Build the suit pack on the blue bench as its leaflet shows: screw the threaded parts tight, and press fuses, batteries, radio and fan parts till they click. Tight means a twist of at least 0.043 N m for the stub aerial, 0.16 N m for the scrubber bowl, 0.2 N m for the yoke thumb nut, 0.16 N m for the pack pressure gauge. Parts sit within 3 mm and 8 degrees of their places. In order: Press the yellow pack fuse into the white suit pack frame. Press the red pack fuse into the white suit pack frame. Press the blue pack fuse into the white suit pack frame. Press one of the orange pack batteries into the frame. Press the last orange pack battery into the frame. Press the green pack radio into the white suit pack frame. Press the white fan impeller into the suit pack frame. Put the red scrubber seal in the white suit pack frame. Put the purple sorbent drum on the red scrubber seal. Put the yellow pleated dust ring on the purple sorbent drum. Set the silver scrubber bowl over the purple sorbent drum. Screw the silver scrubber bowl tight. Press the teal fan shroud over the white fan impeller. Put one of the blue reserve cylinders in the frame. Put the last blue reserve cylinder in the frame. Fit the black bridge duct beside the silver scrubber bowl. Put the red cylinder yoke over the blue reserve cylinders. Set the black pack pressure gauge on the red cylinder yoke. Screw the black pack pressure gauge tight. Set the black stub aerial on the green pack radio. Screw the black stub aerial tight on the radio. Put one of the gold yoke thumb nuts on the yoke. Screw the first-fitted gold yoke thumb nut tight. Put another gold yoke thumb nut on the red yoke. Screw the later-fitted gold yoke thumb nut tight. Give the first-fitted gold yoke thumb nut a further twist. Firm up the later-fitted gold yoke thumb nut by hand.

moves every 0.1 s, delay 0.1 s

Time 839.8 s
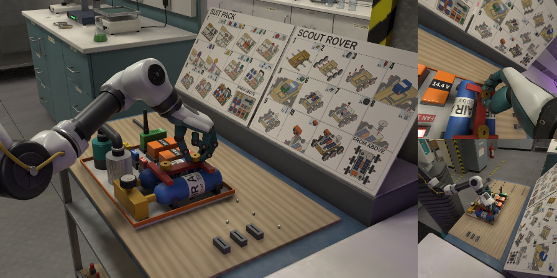C524 R492614479500600500596500527015t511530623i524559625m505561625r490542556l478541551e418586411

R499497499500514500500
R499498499500515499500
R499498499499509499500
Rt514530487m500484492
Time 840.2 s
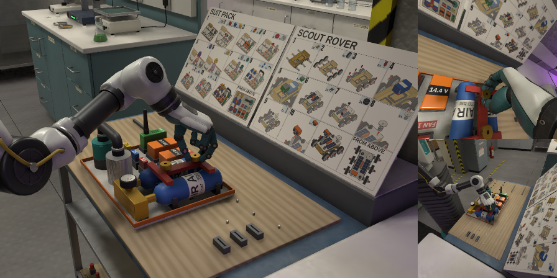C524 R492614479501600501599499513015t511530623i524559625m505561625r490543556l478542551e417585415

hold
hold
R499497498500501500500t507516496i498493498m501492497
Rt499500500i500499500m501500500
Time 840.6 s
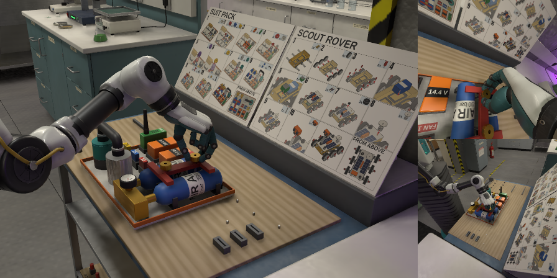C524 R492614479500600500599500512015t512530623i524559625m504561625r490543556l478542551e417585415

Rt499498500i500502500m500502500
Rt500496500i500504500m499504500
Rt502494500i500509500m500507500r500499502l500499501
Rt503494501i499509500m501506500r501496504l501497503
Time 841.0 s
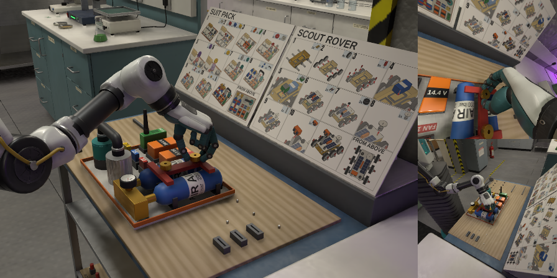C524 R492614478500600500599500511022t511527624i525563625m504565626r490543556l478542551e417585415

Rt503497501r500499505l500499504
Rt502500500i499502500r500499503l501499503
R499497501m501500500r500501505l501499506
R499494500t501501500i500499500
